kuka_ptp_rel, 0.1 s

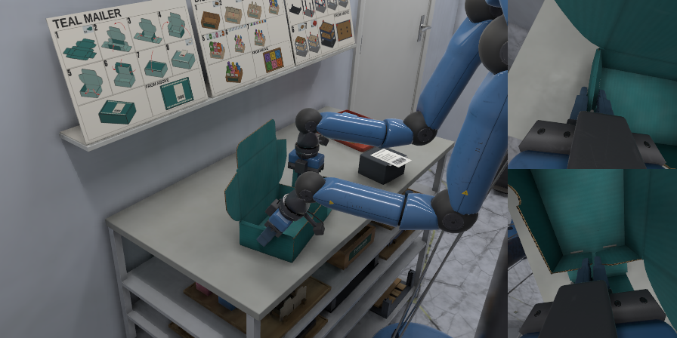R joints -21 14 88 0 -102 -58, 493 -60 75, 0 0 -100, 98 -20 0, 10. L joints -4 -1 95 5 -63 -9, 547 169 50, 52 -11 -85, -20 -98 0, 20. Torso joints 769. Base. Camera 259 1201 840, 26 -84 -48, -95 -30 0

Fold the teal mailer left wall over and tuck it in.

R: PTP_REL {A1 -0.06, A2 0.16, A3 -0.28, A4 -0.03, A5 0.06, A6 0.05}
R: GRIP(13.7)
L: PTP_REL {A1 0.02, A2 -0.42, A3 -0.79, A4 -0.49, A5 2.61, A6 -0.49}
L: GRIP(17.6)
